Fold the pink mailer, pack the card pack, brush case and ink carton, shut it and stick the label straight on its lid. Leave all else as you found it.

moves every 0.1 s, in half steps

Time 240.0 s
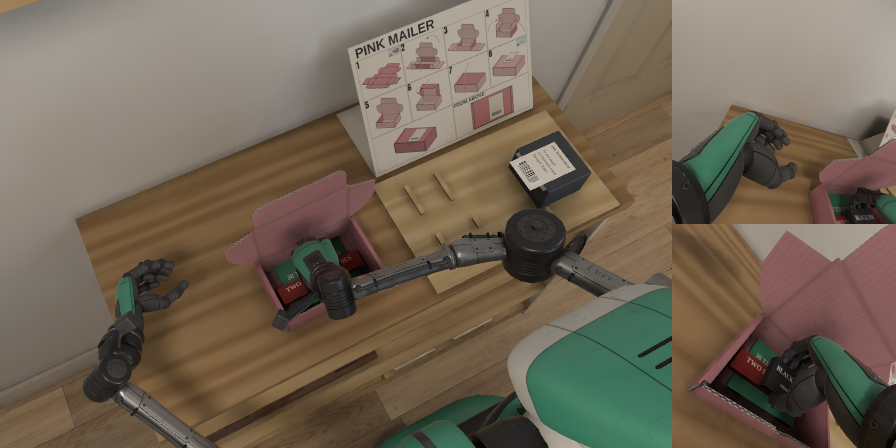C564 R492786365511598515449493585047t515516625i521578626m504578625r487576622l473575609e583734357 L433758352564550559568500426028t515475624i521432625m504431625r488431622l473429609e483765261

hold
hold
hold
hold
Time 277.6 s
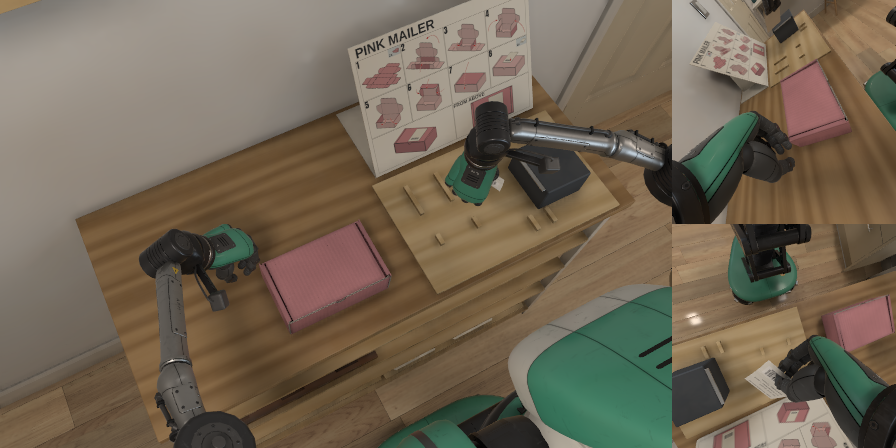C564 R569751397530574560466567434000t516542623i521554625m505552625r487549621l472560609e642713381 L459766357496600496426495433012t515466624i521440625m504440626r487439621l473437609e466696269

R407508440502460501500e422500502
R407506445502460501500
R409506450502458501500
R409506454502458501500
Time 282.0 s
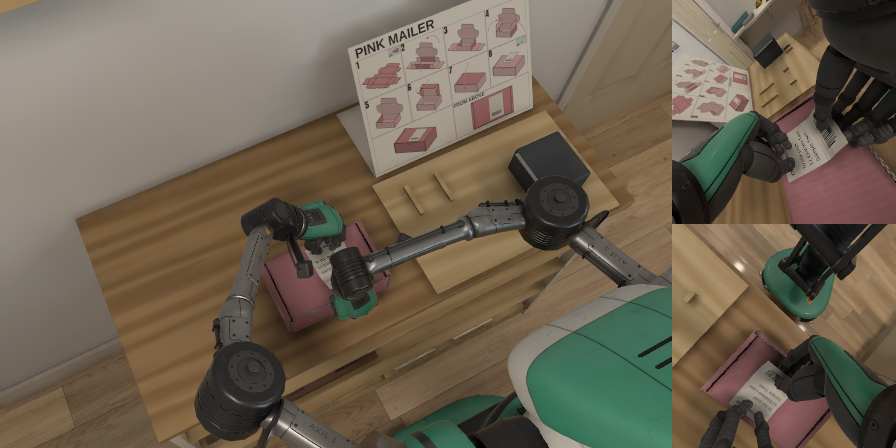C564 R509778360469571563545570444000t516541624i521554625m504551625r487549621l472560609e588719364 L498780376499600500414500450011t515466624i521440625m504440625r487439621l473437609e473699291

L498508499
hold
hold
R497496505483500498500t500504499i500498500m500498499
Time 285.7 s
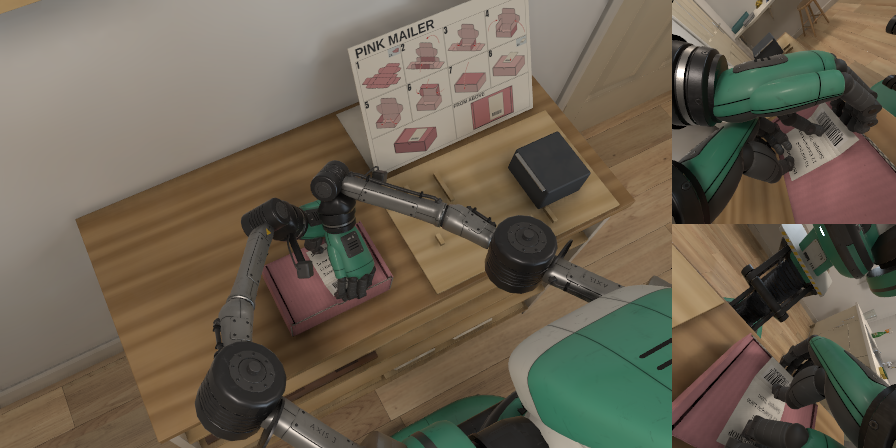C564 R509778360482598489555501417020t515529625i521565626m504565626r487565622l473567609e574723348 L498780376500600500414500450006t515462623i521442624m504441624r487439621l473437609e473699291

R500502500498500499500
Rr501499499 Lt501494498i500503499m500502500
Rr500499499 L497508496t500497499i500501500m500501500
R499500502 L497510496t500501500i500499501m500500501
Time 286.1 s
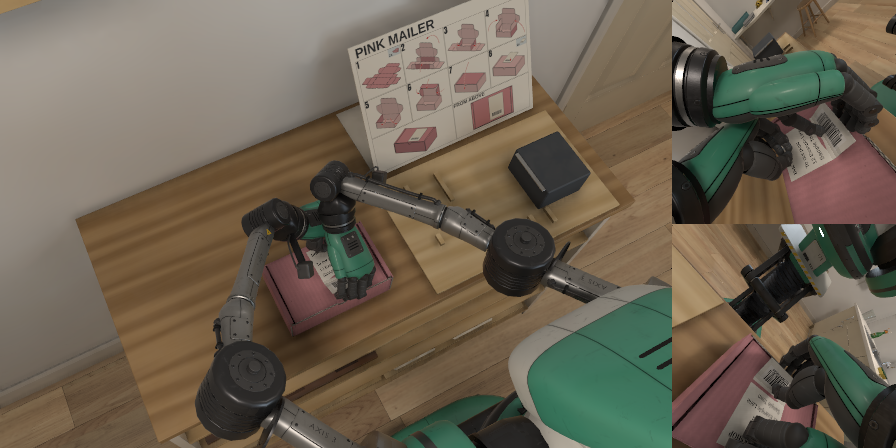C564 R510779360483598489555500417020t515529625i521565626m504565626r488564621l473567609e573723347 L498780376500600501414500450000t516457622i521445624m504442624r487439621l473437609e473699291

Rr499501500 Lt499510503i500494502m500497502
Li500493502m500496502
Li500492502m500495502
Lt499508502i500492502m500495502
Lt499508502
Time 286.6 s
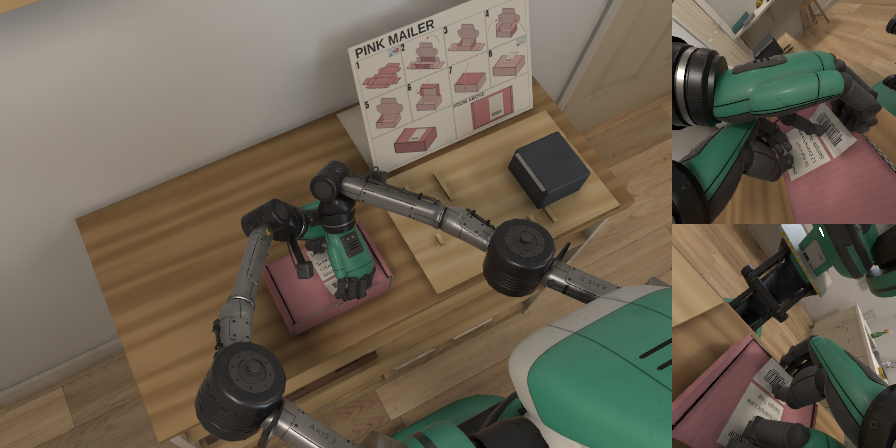C564 R509779360483598489555500417020t515529625i521565626m504565626r487565621l473567609e573722347 L498780376500600501414500450005t515462623i521442624m504441624r487439621l473437609e473699291

R500500500 Lt499509502i500493502m500496502
R502500501 Lt499509502i500493502
Lt500509502i500493502m500496502
L498510499m500496502
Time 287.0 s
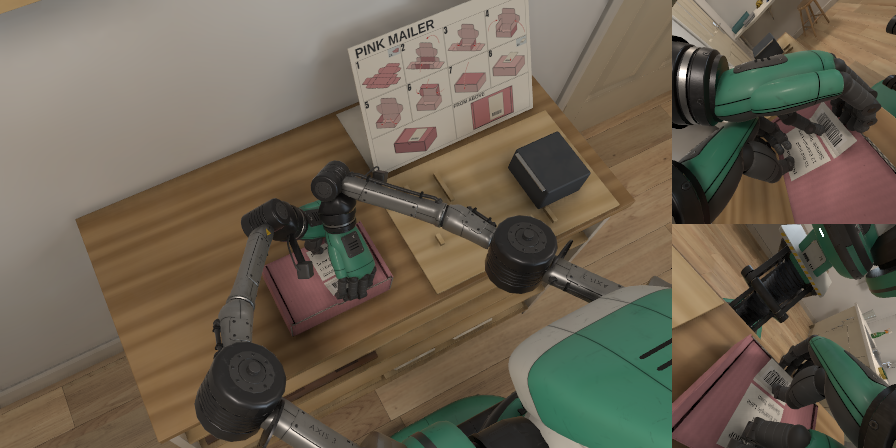C564 R510779360483598489555500417020t515529625i521565626m504565626r487565621l473567609e574723349 L498780376500600500414500450011t515466624i521440625m504440625r487439621l473437609e473699291

Lt500508502i500494502
Lm500496502
hold
R500500500t500497500i500503500m500503500r500503500l500503500 Li501496501
R505494494502500501500t500491500i500509500m500508500r500509500l500509500e535498545 Lt499504501
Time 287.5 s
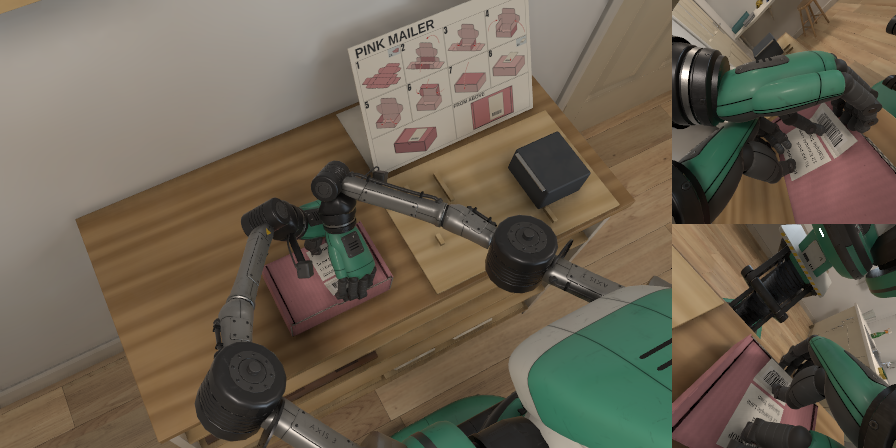C564 R510779360483598489555500417021t515529625i521565626m504565625r487566621l473567609e574723349 L498780376500600500414500450015t515469625i521438626m504439626r487439621l473437609e473699291

R513486484505500503500t500486500i500514500m500513500r500512500l500514500 L498510499
R522482480505500503500t500488500m500511500r500511500 Lt499503501m500497502
R521480477506500505500l500506500 Li500497501
R518482478506500505500 Lt499502500i500498500m499498501
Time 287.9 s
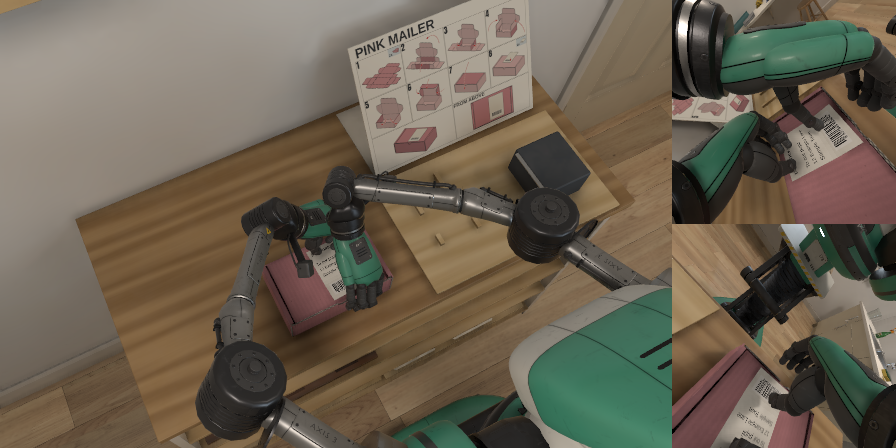C564 R513776356481598493555505417048t515515625i521579626m504578626r487579621l473581609e585722362 L498780376499600500414500450016t516469625i521437626m504439626r487439621l473437609e473699291

R517484480505500503500 Li500499500
R532476485509504505500 Lt499501500
R559464495515512506500e587476559 Lt499500500i500500501m500498501
R583456510517522507500e610468567 Li500501500
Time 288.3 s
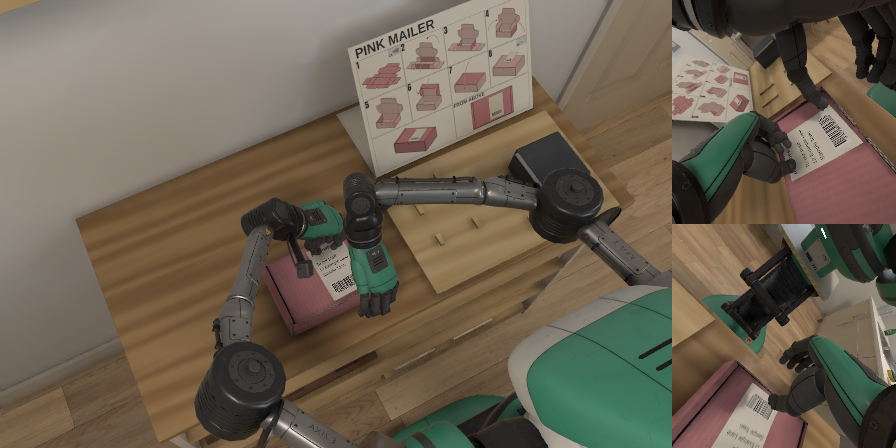C564 R520771353477597501552514416050t515514625i521579626m504579626r487579621l472582609e597720371 L498780376500600500414500450016t515469625i521437626m504439626r487439621l473437609e473699291

R596460528516528504500e617470557 Lt499500500
R598464538516532504500e619476544 Lt499499499i500501499
R599466540516534504500e623476533 Lt500498499i500502499
R597466539514536503500e622476521 Lt500497499
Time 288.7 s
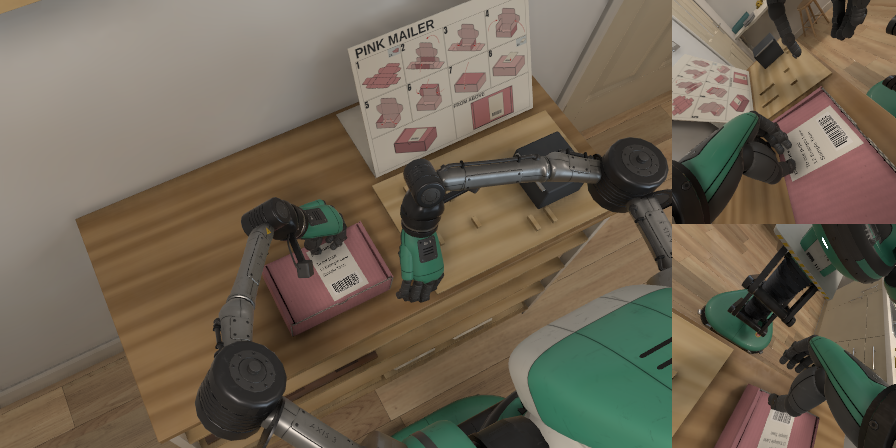C564 R539763359475595518532526409050t515514625i521579626m504579626r487579621l472582609e621714380 L498780376500600500414500450015t515469625i521439625m504439625r487439621l473437609e473699291

R597468539514534503500e619478510 Lm500499501
R575474533512526502500 Lt500497500
R540488519506514501500
hold
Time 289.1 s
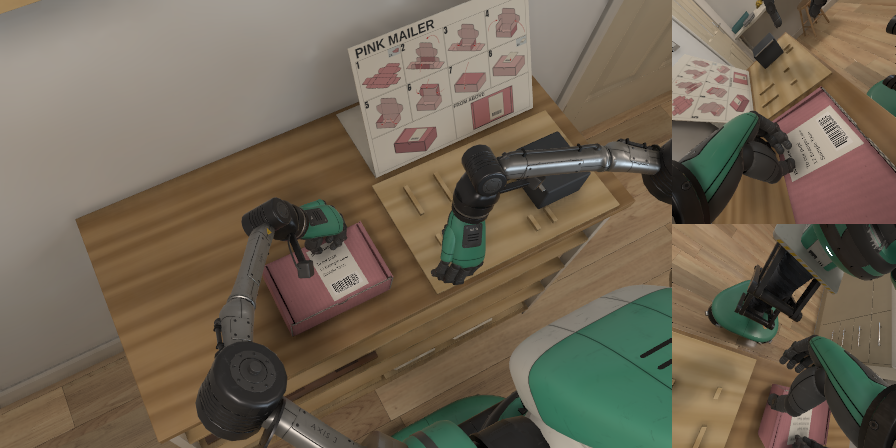C564 R555757366477592530514534407050t515514625i521579626m504579626r487579621l472582609e640711381 L498780376499600501414500450013t515467625i521439625m504439625r487439621l473437609e473699291

L497510496
R496500500
hold
hold
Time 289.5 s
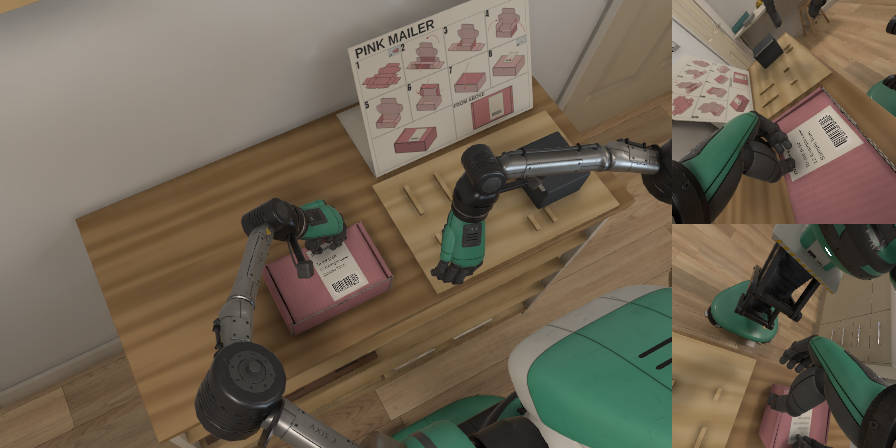C564 R554757366477593530514534407050t515514625i521579626m504579626r487579621l472582609e639711381 L498780376499600501414500450013t515467625i521439625m504439625r487439621l473437609e473699291

L501510489t500498499m500500501
L509508475
L515508463
L518508457m500498501
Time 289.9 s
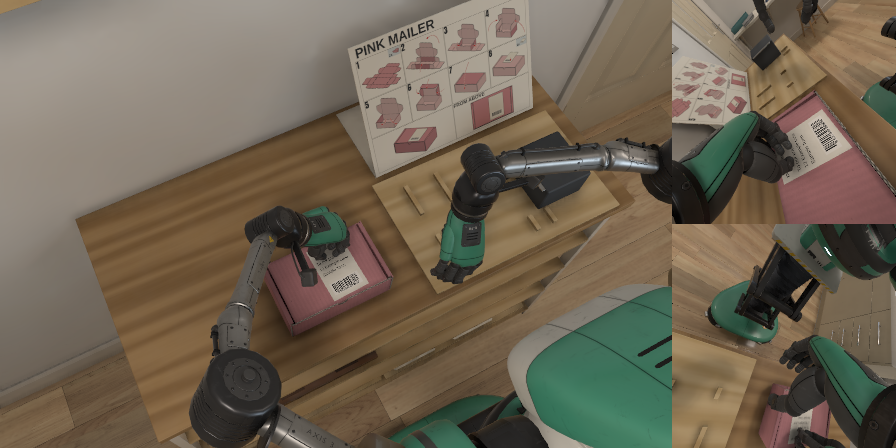C564 R554758366477593530515534407050t515514625i521579626m504579626r487579621l472582609e639711381 L500780372499600501414500450009t515465624i521440625m504441625r487439621l473437609e472697288

L517506464t501501501
Lt500502501
Lm500497501
L499506497
Lt501502500
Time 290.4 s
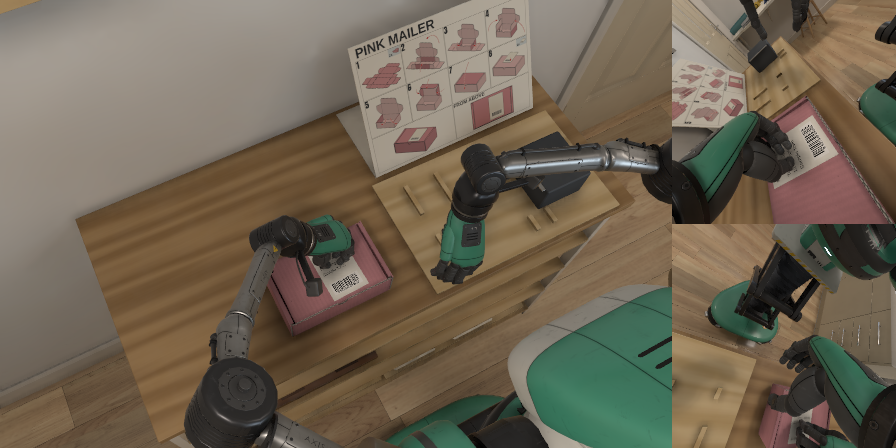C564 R554757366477593530515534407050t515514625i521579626m504579626r487579621l472582609e639711381 L502780369499600500414500450010t514465624i521440625m504440625r487439621l473437609e471696285

L501506494m500497501
L508506481t501503501
L515508467
L519508460t501502501
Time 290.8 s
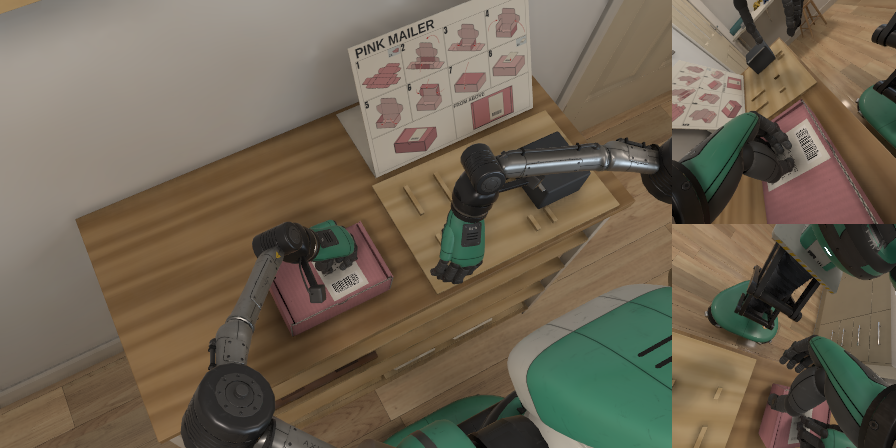C564 R554757366477593530515534407050t515514625i521579626m504579626r487579621l472582609e639711381 L504780365499600501414500450012t514467624i521440625m504439625r487439621l473437609e470695282

L521508457
L521508457
R500500500 L519506460t503502500m500499501
L512508473
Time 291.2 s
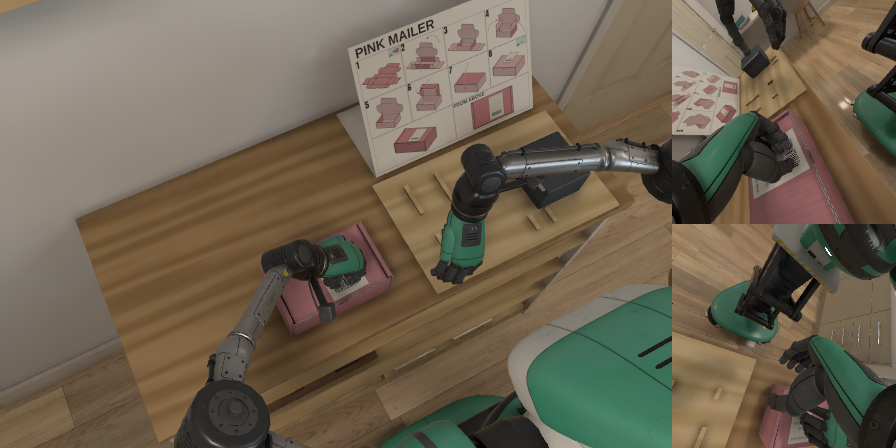C564 R554758366477593530515534407050t515514625i521579626m504579626r487579621l472582609e639711381 L507780358499600501414500450013t514467624i521440625m504438626r487439621l473437609e469692277

hold
L501506494t503501501m500500501
hold
Lt502500501
L493490492t501507500i500494500m500492500r500494500l500494500
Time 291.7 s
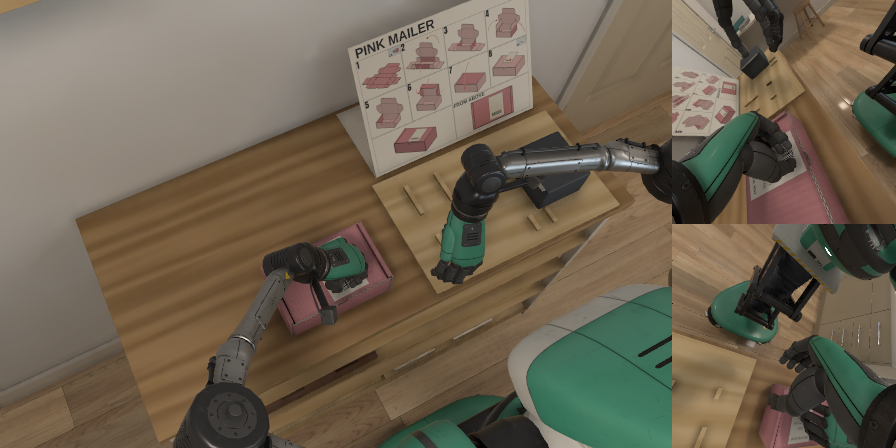C564 R554758366477593530515534407050t515514625i521579626m504579626r487579621l472582609e639711381 L508780357499600500414500450013t516468625i521440625m504439626r487439621l473437609e469692276

L484458487t501514499i500488500m500485500r500490500l500489500
L466440480t499517499i500484500m500483499r500488500l500487501
L443446463t498517499i500482500m500484499r500485500l500485500
L422464450499500502500t498511500r500487500l500486500
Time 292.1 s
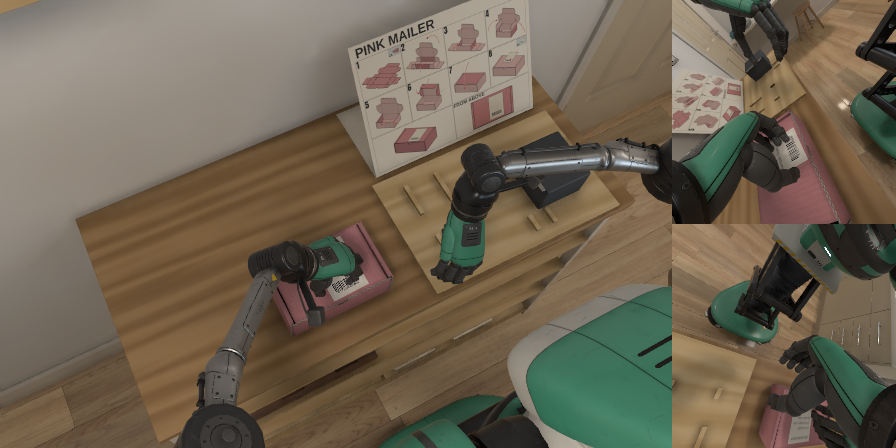C564 R554757366477593530515534407050t515514625i521579626m504579626r487579621l472582609e639711381 L501771353500600500414500450048t516485624i521423625m504421625r487425622l473422610e468690268

L414470448r500490500e488518428
L414472448e490524434
L414472448e494522438
L414470448r500499500e497520449
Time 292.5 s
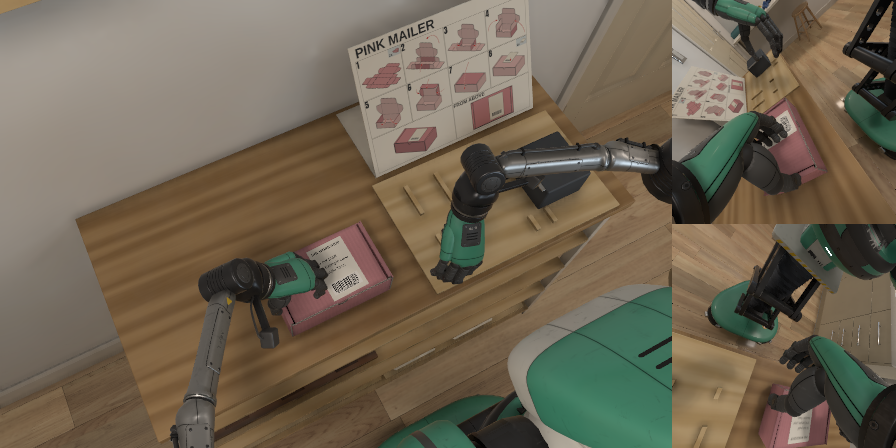C564 R554757366477593530515534407050t515514625i521579626m504579626r487579621l472582609e640711381 L484765343499600501414500450060t515491624i521416625m504416625r487416622l473413609e466694253

L414472448e498526452
L433476460e500518466
L464488479
hold
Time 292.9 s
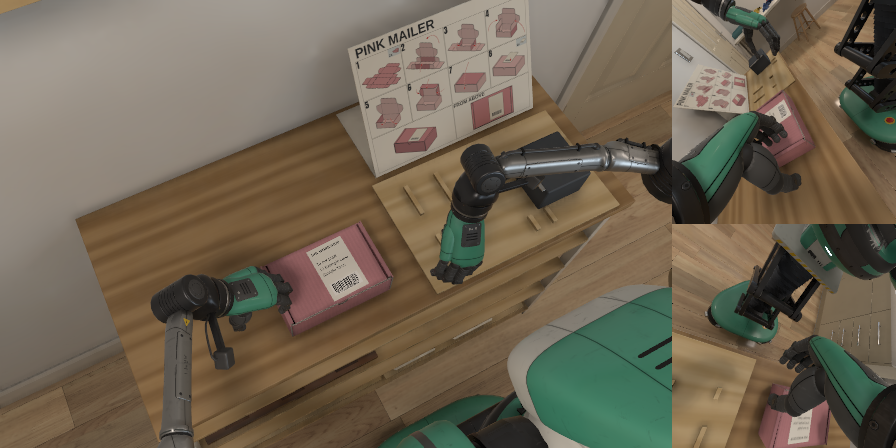C564 R554757366478593530515534407050t515514625i521579626m504579626r487579621l472582609e639711381 L471761335499600501414500450060t515491624i521416625m504416625r487415622l473413609e466698246

hold
hold
hold
hold
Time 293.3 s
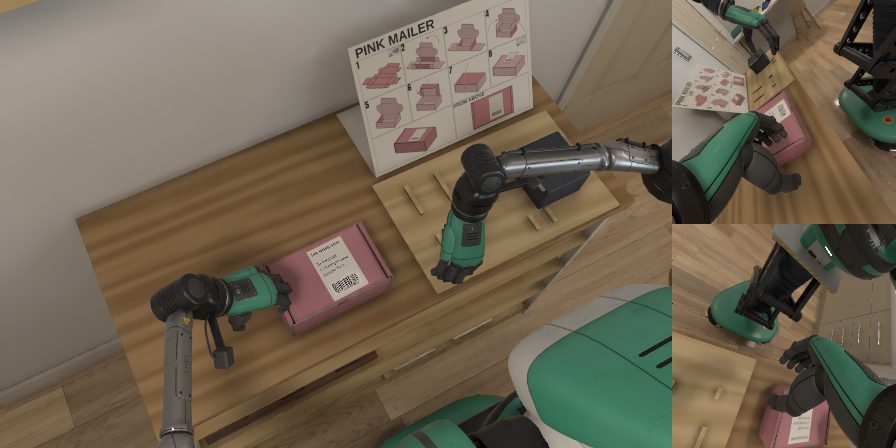C564 R554758366478593530515534407050t515514625i521579626m504579626r487579621l472582609e639711381 L471761335499600500413499450060t515491624i521416625m504416625r487415622l473413609e466697246

hold
hold
hold
hold
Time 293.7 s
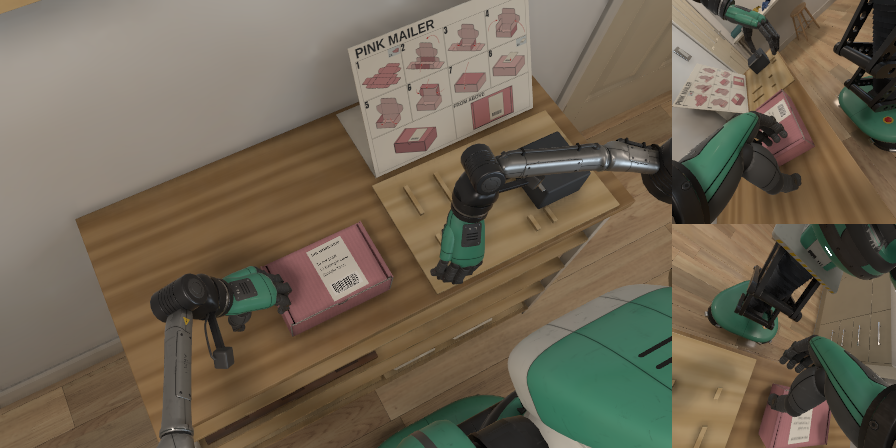C564 R554758366478593530515534407050t515514625i521579626m504579626r487579621l472582609e639711381 L471761335499600500413499450060t515491624i521416625m504416625r487415622l473413609e466697246

hold
hold
hold
hold
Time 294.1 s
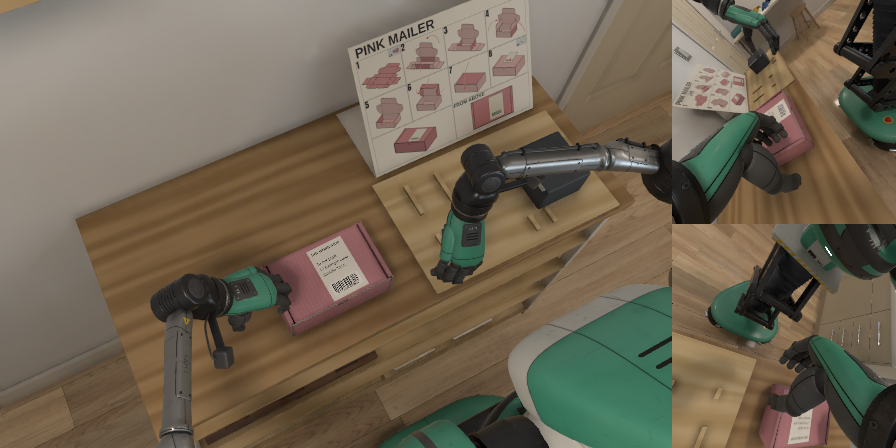C564 R554758366478593530515534407050t515514625i521579626m504579626r487579621l472582609e639711381 L471761335499600500413499450060t515491624i521416625m504416625r487415622l473413609e466697246

done
